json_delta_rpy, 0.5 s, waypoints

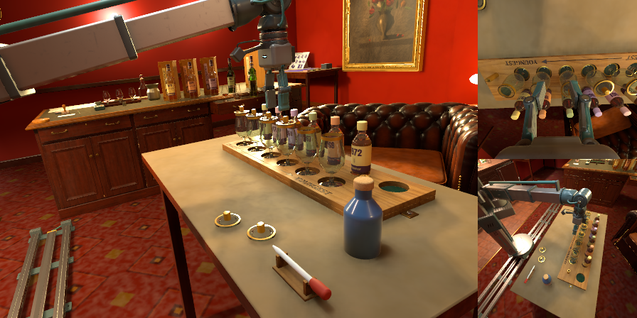R 447 -730 193, 1 0 -100, 80 60 1, 44. Base. Camera -310 -791 309, 93 21 -31, 19 -98 -9

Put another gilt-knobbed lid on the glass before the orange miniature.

{"arm": {"position": {"x": -170.6, "y": 61.9, "z": -80.7}, "rotation": {"roll": -0.1, "pitch": 0.6, "yaw": 0.0}}, "base": {"forward": 0.1, "left": 0.0, "turn_left": 0.0}}
